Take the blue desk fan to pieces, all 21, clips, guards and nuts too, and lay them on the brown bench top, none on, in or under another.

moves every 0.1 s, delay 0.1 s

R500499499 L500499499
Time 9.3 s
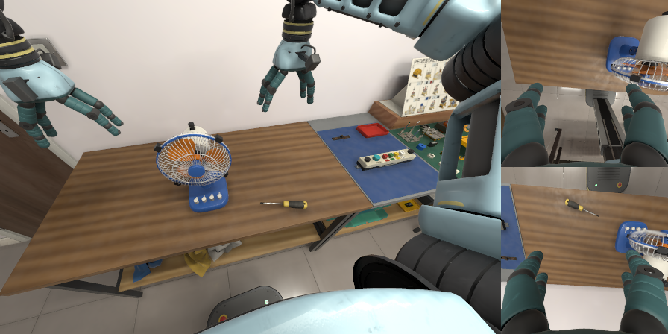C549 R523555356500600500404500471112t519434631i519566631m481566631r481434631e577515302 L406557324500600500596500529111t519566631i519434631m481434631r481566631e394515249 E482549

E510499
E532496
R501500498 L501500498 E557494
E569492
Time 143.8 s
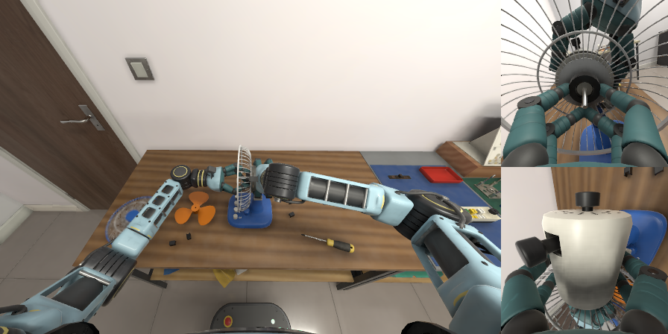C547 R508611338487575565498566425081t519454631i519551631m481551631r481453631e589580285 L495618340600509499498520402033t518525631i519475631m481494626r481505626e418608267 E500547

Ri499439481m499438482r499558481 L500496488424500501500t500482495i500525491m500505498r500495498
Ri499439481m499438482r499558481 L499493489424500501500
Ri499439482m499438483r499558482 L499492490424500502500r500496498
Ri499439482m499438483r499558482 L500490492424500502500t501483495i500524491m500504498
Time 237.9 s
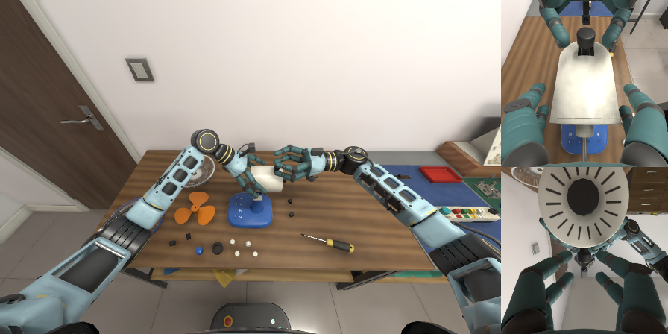C547 R521593338400507504496500400033t519475631i519525631m481525631r481475631e604589265 L506612339571571498497500400109t519563631i519437631m481437631r481563631e425599281 E500547

hold
Rt500505500i500495500m500495500r500506500 Lt500489499i500511499m500510499r500490499
Rt500505500i500495500m500495500r500506500 Lt500489499i500510499m500510499r500490499
Rt500505500i500495500m500495500r500506500 Lt500495500i500509500m500510500r500502500
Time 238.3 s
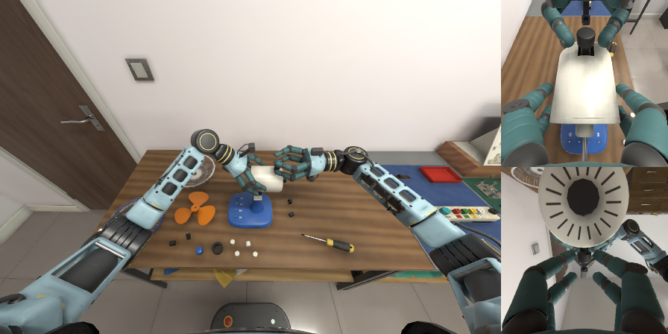C547 R521593338400507504496500400023t519481631i519520631m481520631r481481631e604589265 L506612339571571498497500400085t519550631i519449631m481448631r481552631e425599281 E500547

Rt500505500i500495500m500495500r500506500 Lt500501500i500501500m500499500
Rt500501500i500495500m500495500r500506500 Lt500482500i500525499m500525499r500474499
Ri500500499m500495500r500506500 Lt500463495i500550489m500550490r500446489
Rt500499500i500500499m500495500r500506500 Lt500451487i500565474m500566474r500432474
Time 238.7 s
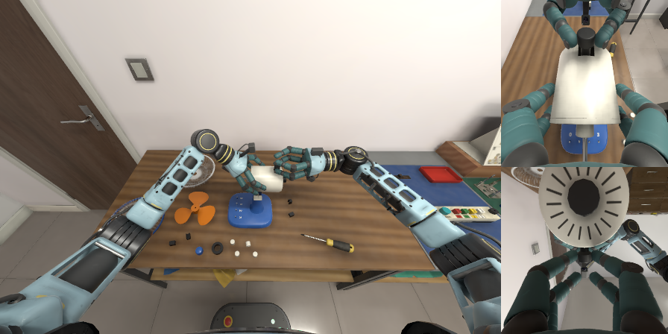C547 R521593338400507504496500400016t519484632i519516632m481514631r481488631e604589265 L506612339571571498497500400079t519548631i519453631m481452631r481550632e425599281 E500547

Rm500495500r500506500 Lr500435475
Rm500495500r500505500 Lt500457490i500562477m500562478r500439479
Ri500501501m500495500 Lt500461492i500558481m500558482r500444483
Rm500495500 Lt500463493i500554484m500554485r500448486
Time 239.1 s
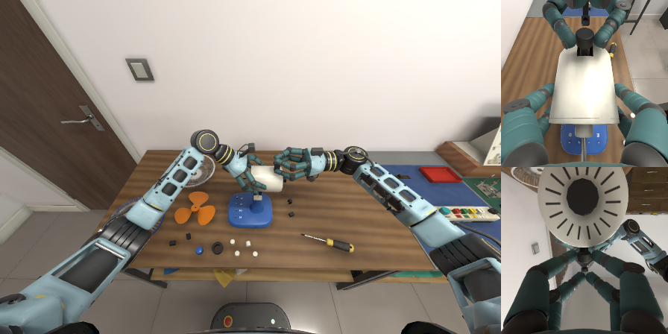C547 R521593339400507504496500400018t519483632i519517631m481509631r481494632e604589265 L506612339571570498497500400077t519546630i519453631m481452631r481548631e425599282 E500547

Rt500516493i500479491m500479488r500522487 Lt499465494i500551486m500552487r500450488
Rt500529484i500460474m500463470r500539468 Lt499467495i500550488m500550489r500452490
Rt500537474i500452456m500455451r500546448 Lt499468495i500548488m500549489r500454490
R500499499i500453457 L499500500i500548489m500548490r500454491
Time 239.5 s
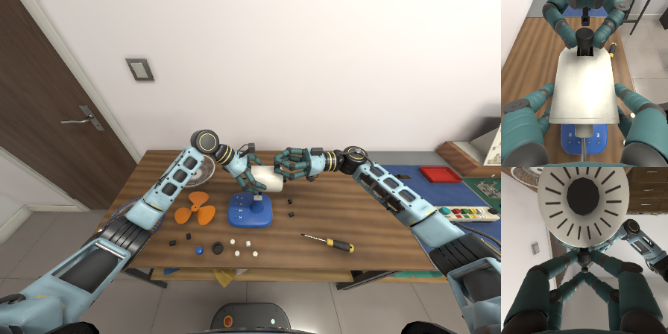C547 R521593339400507504496500400012t519486630i519514630m481505630r481496631e604589265 L506612339571570498497500400077t519546630i519453631m481452631r481548631e425599281 E500547

R501497499m500456453r500545449 L499502500t500468496r500455491
R501495499 Li500547489m500547490
R501493499t499535476
R501490499
R500490499
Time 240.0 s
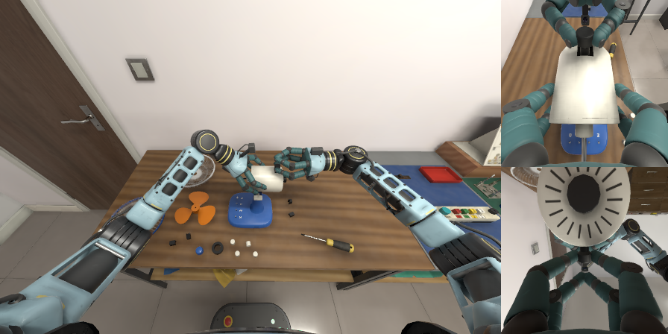C547 R521593339400507503497500400011t519487630i519514630m481505630r481496631e604589265 L506612339571570498497500400077t519546630i519453631m481452631r481548631e425599281 E500547

R499491499
hold
hold
hold
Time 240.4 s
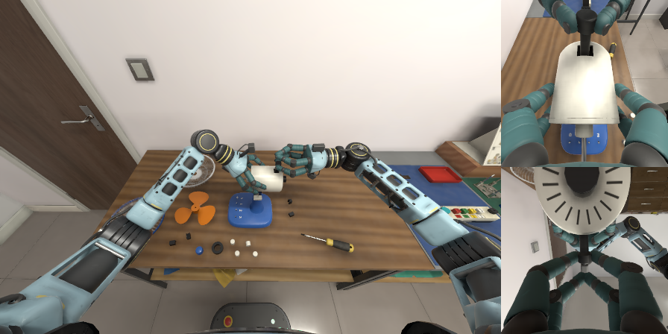C547 R521590339400507504496500400011t518487629i519514630m481505630r481496631e605588266 L506612340571570498497500400077t519546630i519453631m481452631r481548631e425599282 E500547

hold
hold
hold
R499500501
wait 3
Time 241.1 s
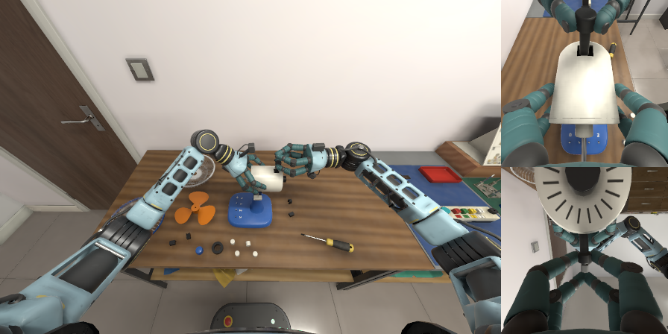C547 R521589339400507504496500400011t518487629i519514630m481505630r481496631e605588266 L506612340571570498497500400077t519546630i519453631m481452631r481548631e425599282 E500547

hold
R500487499t501530481i499457464m500460461r500542458
R502476499501500498500t501525486i499462473m500465470r500538467
R509473497503500492500t501520490i499468480m500471478r500532476
R517479495505499484500t500515494i499476487m500478486r500525484
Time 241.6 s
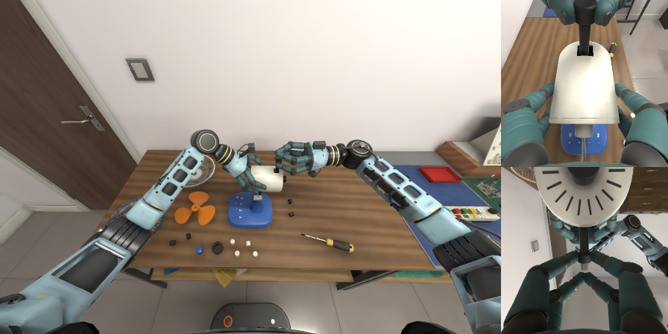C547 R522586339400507504496500400011t519487629i519514630m481505630r481496631e605587266 L506612340571570498497500400077t519546630i519453631m481452631r481548631e425599282 E500547

R526491492508498476500t500510497i499483492m500484491r500518490
R533503490509497472500t500508498i499485494m500487493r500516492
R539521489510496470500t500508498i499487495m500488494r500514493
R543537488509495470500t500507498i498489496m500489495r500512494
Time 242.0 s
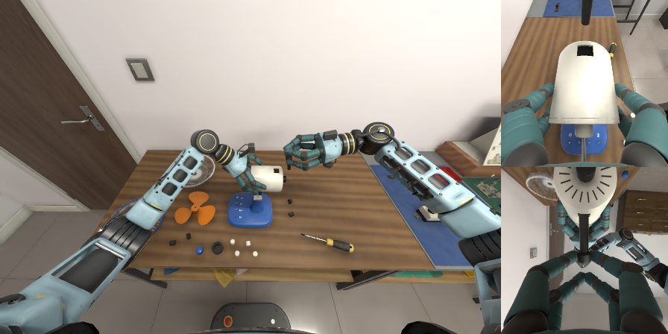C547 R528582337403525503498507400013t519485630i519515630m481506630r481496631e611577265 L506612340571570498497500400077t519546630i519453631m481452631r481548631e425599282 E500547

R545548488508494470500t500507498i498490496m500490495r500511494
R546555488507494470500t500506498i498491497m500491496r500510495
R547557488507493470500i498492497m500492496
R547558487507492471500i498492497
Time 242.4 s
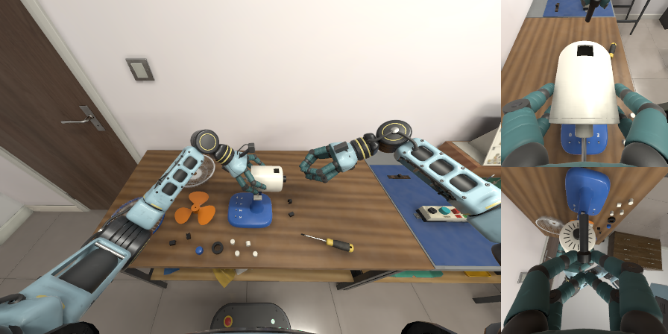C547 R544597333420559503509517402014t519485631i519515630m481507631r481496631e616572260 L506612340571570498497500400077t519546630i519453631m481452631r481548631e425599282 E500547

R546558486506492471500i498492497r500509496
R545558486505491471500t500505499i498492497m500492497
R544559487505491470500i498492497
R543560488504491470500i498492497
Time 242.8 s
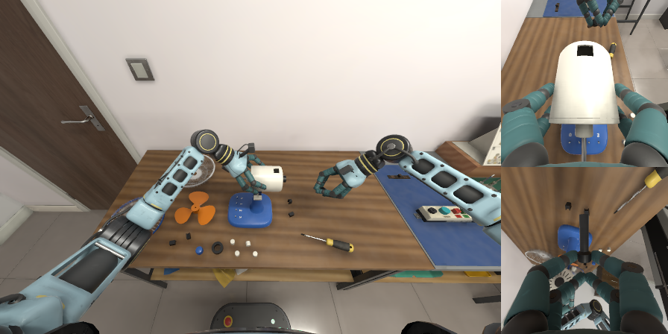C547 R559615329440580502521518404014t519485631i519515631m481507631r481496631e619570256 L506612340571570498497500400077t519546630i519453631m481452631r481548631e425599282 E500547

R540563489503491471500t500505498i498492497
R535565490502490472500i498493497
R530568491502490473500i498493497r500508496
R525568492502491475500i498492497
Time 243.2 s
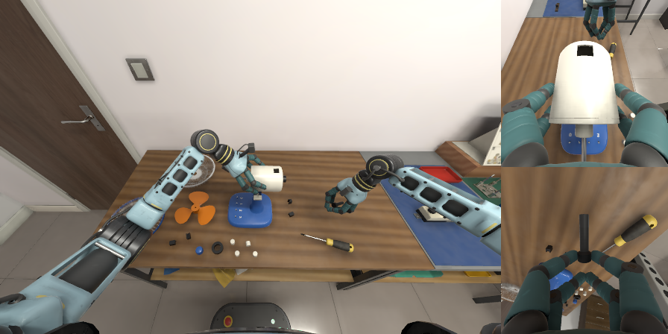C547 R575639325472596500538511408014t519485631i519515631m481507631r481495631e618572255 L506612340571570498497500400077t519546630i519453631m481452631r481548631e425599282 E500547

R517563494501493481500i498492497 Lt499468496i501547489m501547490r501455491
R510555496501495487500i498492497 Li501547489m501547490r501455491
R504540498i498492497 Li501547489m501547490r501455491
R500525499i498492498m500493497 Li501547489m501547490r501455491
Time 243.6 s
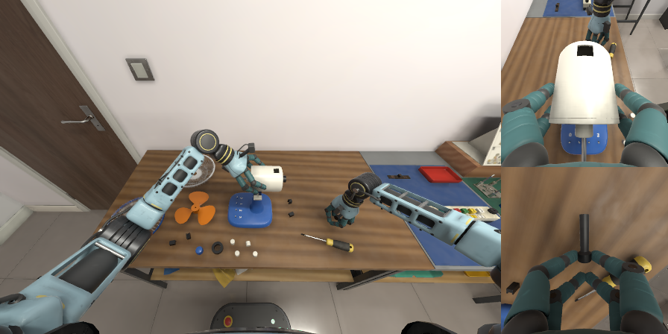C547 R583660323496600499548501412014t519485631i519516630m481507631r481495631e615578258 L506612340571570498497500400077t519546630i519453631m481452631r481548631e425599282 E500547

R499512499i498492498 Li501547489m501547490r501455491
Ri498492497 Li501547489m501547490r501455491
Ri498492497 Li501547489m501547490r501455491
Ri498492497 Li501547489m501547490r501455491
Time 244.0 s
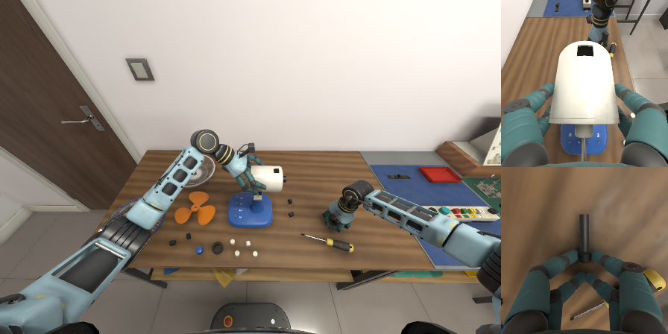C547 R584666322498600499549500413014t519485631i519516631m481507631r481495631e613581258 L506612340571570498497500400077t519546630i519453631m481452631r481548631e425599282 E500547

Ri498492497 Li501547489m501547490r501455491
Ri498492497 Li501547489m501547490r501455491
Rt500502499i499496499m500496498r500504498 Li501547489m501547490r501455491
R499499500t499500500i500500501m500501500r500501500 Li501547489m501547490r501455491
R499498500t500498500i500502500m500502500r500498500 Li501547489m501547490r501455491
Rt500496500i500504500m500504500r500496500 Li501547489m501547490r501455491
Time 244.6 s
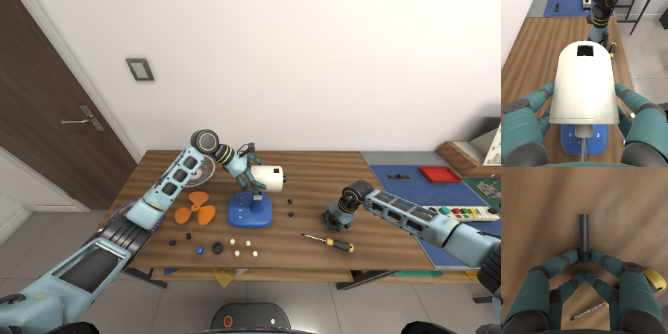C547 R584666322498600500549501413015t519484631i519516631m481508631r481495631e613581258 L506612340571570498497500400077t519546630i519453631m481452631r481548631e425599282 E500547

R499490499500501500500t500490500i500511500m500514500r500484500 Li501547489m501547490r502455491
R499478500500502500500t500488500i500512500m500517500r500480500 Li501547489m501547490r502455491
R495468501499511504500t500494500i500507500 Li501547489m502547490r502455491
R489467504498527511500i500502500e507487498 Li501547489m502547490r502455491
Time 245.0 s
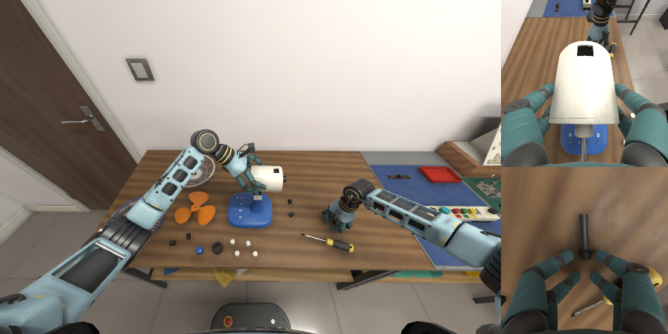C547 R584665322498600500548501412029t519477631i519523631m481516631r481486632e614580258 L506612340571570498497500400077t519546630i519453631m481452631r481548631e425599282 E500547

R482470506495542517500 Li502547489m502547490r502455491
R478473508492553522500 Li502547489m502547490r502455491
R476475509487558524500 Li502547489m502547490r502455491
R475476510483559525500 Li502547489m502547490r502455491
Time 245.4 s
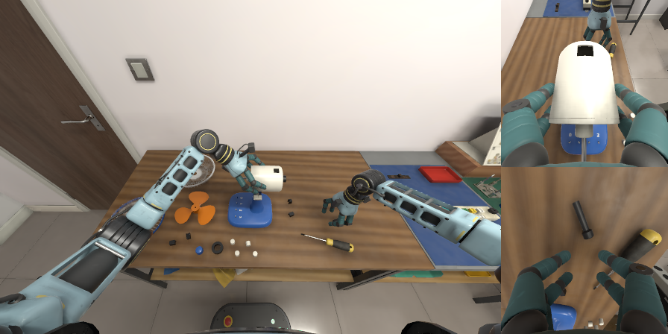C547 R579653324482598500510502401037t519474631i519527631m481526631r481474631e616576257 L506612340571570498497500400077t519546630i519453631m481452631r481548631e425599282 E500547

R475476510478559525500 Li502547489m502547490r502455491
R475476510474557525500 Li502547489m502547490r502455491
R475476510470555525500 Li502547489m502547490r502455491
R475476510466552526500 Li502547489m502547490r502455491
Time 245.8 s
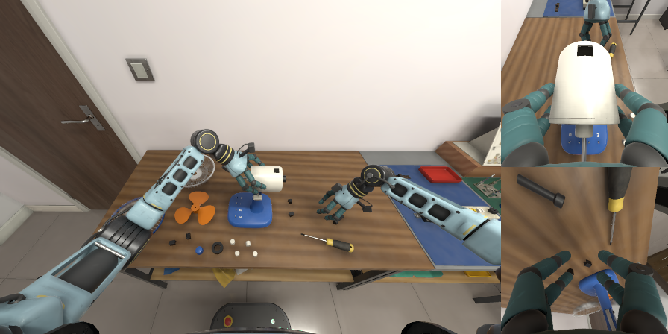C547 R570645328454589501448474418037t519474631i519527631m481527631r481473631e616576256 L506612340571570498497500400077t519546630i519453631m481452631r481548631e425599282 E500547

R474477510462549526500 Li502547489m502547490r502455491
R475477509459546526500 Li502547489m502547490r502455491
R474477509456543526500 Li502547489m502547490r502455491
R475477509453540526500 Li502547489m502547490r502455491
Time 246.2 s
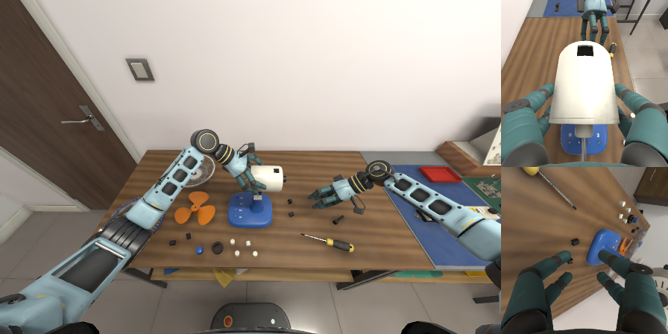C547 R561637331430572501430432477037t519474631i519527631m481527631r481473631e615579258 L506612340571570498497500400077t519546630i519453631m481452631r481548631e425599282 E500547

R474477510450536526500 Li502547489m502547490r502455491
R474477510447532526500 Li502547489m502547490r502455491
R474478510445528526500 Li502547489m502547490r502455491
R474478509443524526500 Li502547489m502547490r502455491
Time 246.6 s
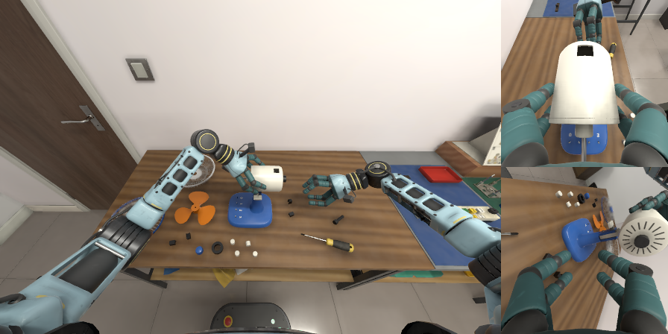C547 R552629335412548503458421546037t519474631i519527631m481527631r481473631e612582260 L506612340571570498497500400077t519546630i519453631m481452631r481548631e425599282 E500547

R474478509441520526500 Li502547489m502547490r502455491
R473478509440515526500 Li502547489m502547490r502455491
R478482508450510522500 Li502547489m502547490r502455491
R486488505469506514500 Li502547489m502547490r502455491
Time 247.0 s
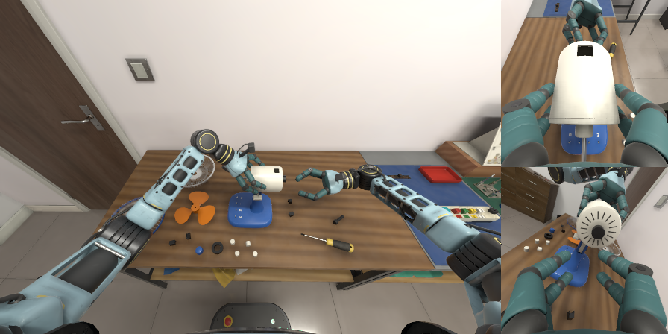C547 R544621338402520503495463593037t519474631i519527631m481527631r481473631e607586264 L506612340571570498497500400077t519546630i519453631m481452631r481548631e425599282 E500547

Li502547489m502547490r502455491
R497498500496501502500 Li502547489m502547490r502455491
R499500499 Li502547489m502547490r502455491
Li502547489m502547490r502455491
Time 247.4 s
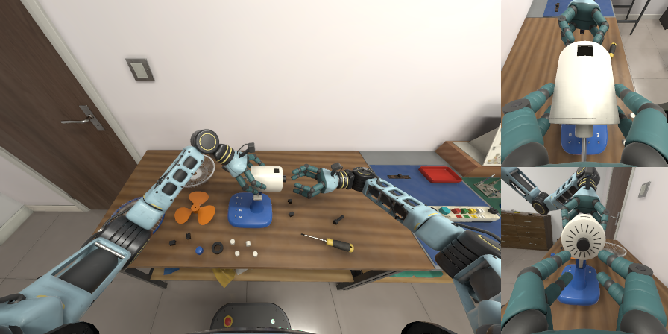C547 R540617339400509504503490599037t519474631i519527631m481527631r481473631e605587266 L506612340571570498497500400077t519546630i519453631m481452631r481548631e425599282 E500547

Li502547489m502547490r502455491
Li502547489m502547490r502455491
Li502547489m502547490r502455491
Li502547489m502547490r502455491
Li502547489m502547490r502455491
Li502547489m502547490r502455491
Li502547489m502547490r502455491
Li502547489m502547490r502455491
R497499500 Li502547489m502547490r502455491
R490499499 Li502547489m502547490r502455491
R481499499 Li502547489m502547490r502455491
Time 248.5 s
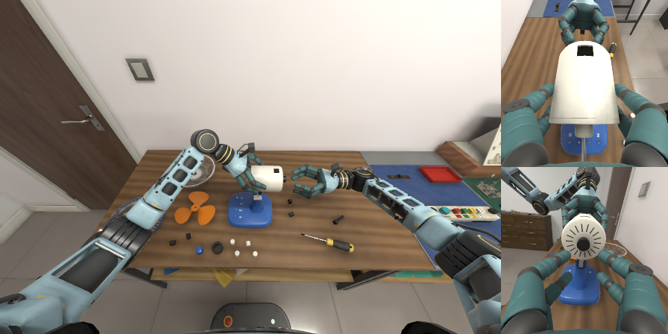C547 R540618339400509504503490599037t519474631i519527631m481527631r481473631e605588266 L506612340571570498497500400077t519546630i519453631m481452631r481548631e425599282 E500547

R477500499 Li502547489m502547490r502455491
R477500499 Li502547489m502547490r502455491
R480499499 Li502547489m502547490r502455491
R485499499 Li502547489m502547490r502455491
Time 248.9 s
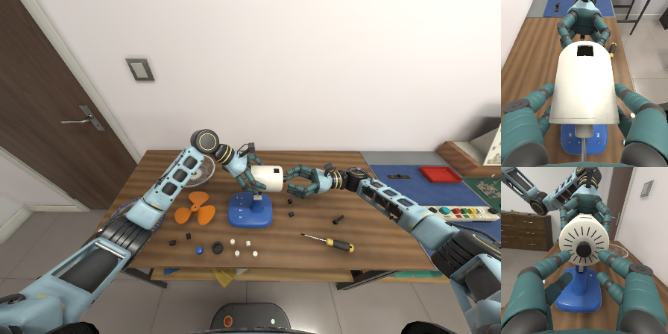C547 R535618339400509504503490599037t519474631i519527631m481527631r481473631e604588266 L506612340571570498497500400077t519546630i519453631m481452631r481548631e425599282 E500547

R491499500 Li502547489m502547490r502455491
Li502547489m502547490r502455491
R498500500 Li502547489m502547490r502455491
Li502547489m502547490r502455491
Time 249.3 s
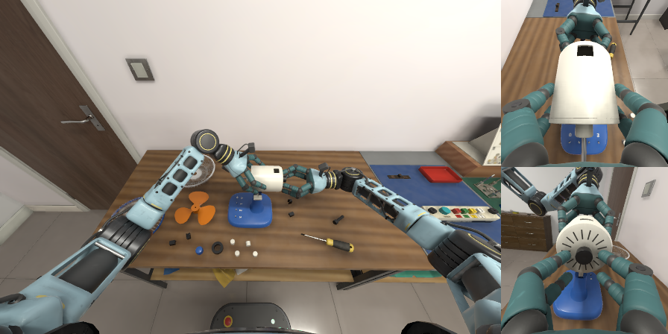C547 R530618339400509504503490599037t519474631i519527631m481527631r481473631e603589267 L506612340571570498497500400077t519546630i519453631m481452631r481548631e425599282 E500547

Li502547489m502547490r502455491
Li502547489m502547490r502455491
Rt500512500i500488500m500488500r500513500 Li502547489m502547490r502455491
Li502547489m502547490r502455491
Rt500512500i500487500m500488500r500513500 Li502547489m502547490r502455491
Rt500503498i500495498m500495498r500505497 Li502547489m502547490r502455491
